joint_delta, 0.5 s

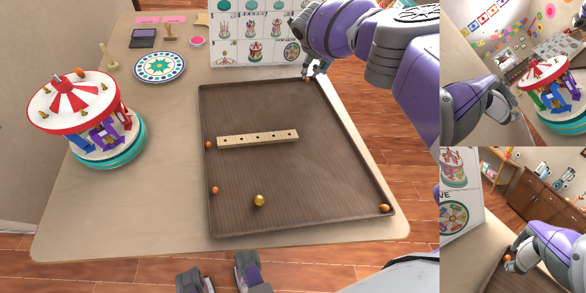R joints 112 40 -105 38 64 -76 103, 611 -521 767, 0 0 -100, -8 -100 0, 14, tips 15 26 125, 15 68 126, 6 43 74, -10 40 66. L joints 101 94 -84 108 147 -16 -66, 518 362 909, 43 -24 -87, -76 42 -50, 10, tips 15 -34 125, 21 -60 126, 4 -59 125, -12 -60 122. Torso joints 341. Base. Head -18 59. Camera 174 -21 1205, 48 -16 -86, -31 -95 0

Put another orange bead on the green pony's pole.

R479481506462501519491486t500510500i501487500m500500501r500500500 L500500500500500500500501t500500500i500500500m500500500r500500500 B500500500
